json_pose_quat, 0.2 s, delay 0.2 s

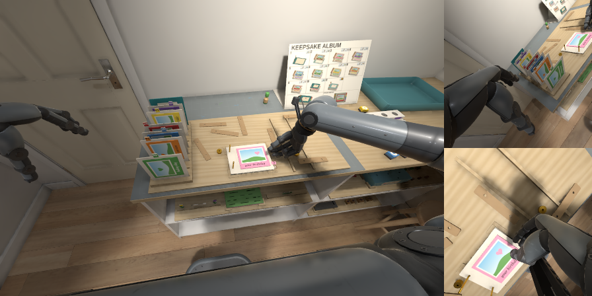R 487 -263 58, 0 79 -61, -1 -61 -79, 14, tips 17 32 124, 25 63 125, 6 62 124, -13 40 66. L 372 294 307, 0 1 -100, -94 34 0, 96, tips 17 13 122, 29 -106 123, 6 -107 125, -18 -107 121. Base. Head -8 52. Camera 125 -10 573, 61 -9 -79, -14 -99 0
{"right": {"position": [0.487, -0.263, 0.058], "rotation": [0.442, -0.897, 0.005, 0.003], "gripper": 0.014, "thumb": [0.017, 0.032, 0.124], "index": [0.025, 0.063, 0.125], "middle": [0.006, 0.062, 0.124], "ring": [-0.013, 0.040, 0.066]}, "left": {"position": [0.372, 0.294, 0.307], "rotation": [0.002, -0.573, 0.820, 0.002], "gripper": 0.096, "thumb": [0.017, 0.013, 0.122], "index": [0.029, -0.106, 0.123], "middle": [0.006, -0.107, 0.125], "ring": [-0.018, -0.107, 0.121]}, "base": [0.000, 0.000, 0.000], "head": [-0.139, 0.906]}

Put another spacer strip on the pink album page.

{"right": {"position": [0.489, -0.291, 0.080], "rotation": [0.344, -0.939, -0.004, 0.003], "gripper": 0.015, "thumb": [0.017, 0.031, 0.124], "index": [0.025, 0.062, 0.125], "ring": [-0.013, 0.040, 0.067]}}
